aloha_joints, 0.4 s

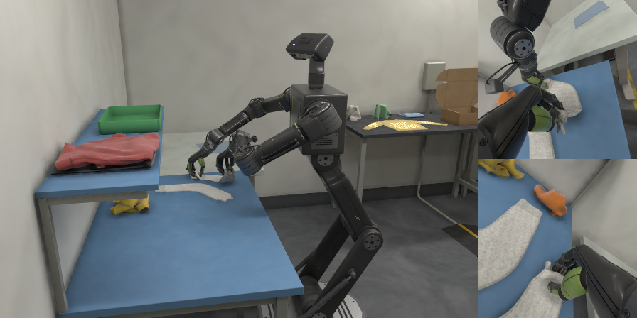R joints 59 60 -85 94 35 -47 65, 530 -338 837, 1 -1 -100, 99 -14 1, 21, tips 15 28 125, 21 64 126, 4 64 126, -13 62 122, -28 65 109. L joints 58 -6 -88 88 32 -65 45, 373 -224 886, 1 -2 -100, -61 79 -2, 0, tips 15 -59 116, 26 -56 124, 2 -59 125, -12 -54 122, -27 -55 109. Torso joints 477. Base. Camera 446 1651 1574, -6 -95 -31, -100 7 -1
[1.016, -0.102, -1.529, 1.530, 0.560, -1.131, 0.778, 0.00, 0.015, -0.059, 0.116, 0.026, -0.056, 0.124, 0.002, -0.059, 0.125, -0.012, -0.054, 0.122, -0.027, -0.055, 0.109, 1.022, 1.039, -1.486, 1.638, 0.619, -0.820, 1.132, 0.22, 0.015, 0.028, 0.125, 0.021, 0.064, 0.126, 0.004, 0.064, 0.126, -0.013, 0.062, 0.122, -0.028, 0.065, 0.109, 0.477, 0.000, 0.000, 0.000]

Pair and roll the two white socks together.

[1.017, -0.101, -1.529, 1.531, 0.560, -1.131, 0.779, 0.00, 0.021, -0.077, 0.103, 0.020, -0.037, 0.115, 0.004, -0.046, 0.119, -0.012, -0.054, 0.122, -0.027, -0.056, 0.109, 1.020, 1.041, -1.485, 1.638, 0.615, -0.817, 1.133, 0.02, 0.015, 0.038, 0.125, 0.021, 0.055, 0.125, 0.004, 0.056, 0.125, -0.013, 0.052, 0.122, -0.028, 0.057, 0.109, 0.477, 0.000, 0.000, 0.000]
